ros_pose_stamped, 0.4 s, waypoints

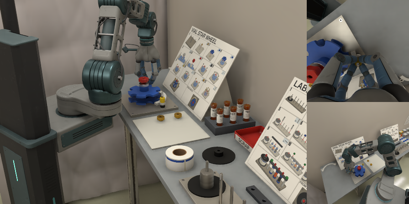R 432 -24 72, 0 0 -100, 97 -23 0, 15, tips 0 -15 157, 17 0 157, 0 18 157, -17 0 157. Base. Camera -757 -1177 687, 66 63 -40, 68 -73 -4
pose: {position: {x: 0.4319, y: -0.0236, z: 0.0724}, orientation: {x: 0.786, y: 0.619, z: 0.000, w: 0.002}}
gripper: {position: 0.0148}
thumb: {thumb_x: 0.0000, thumb_y: -0.0154, thumb_z: 0.1568}
index: {index_x: 0.0166, index_y: 0.0000, index_z: 0.1569}
middle: {middle_x: 0.0000, middle_y: 0.0183, middle_z: 0.1570}
ring: {ring_x: -0.0168, ring_y: 0.0000, ring_z: 0.1570}
base: {forward: 0.0000, left: 0.0000, turn_left: 0.000}

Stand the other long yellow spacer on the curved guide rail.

pose: {position: {x: 0.4319, y: -0.0236, z: 0.0620}, orientation: {x: 0.786, y: 0.619, z: 0.001, w: 0.002}}
gripper: {position: 0.0002}
thumb: {thumb_x: 0.0000, thumb_y: -0.0064, thumb_z: 0.1529}
index: {index_x: 0.0026, index_y: 0.0020, index_z: 0.1499}
middle: {middle_x: 0.0000, middle_y: 0.0037, middle_z: 0.1495}
ring: {ring_x: -0.0029, ring_y: 0.0020, ring_z: 0.1490}
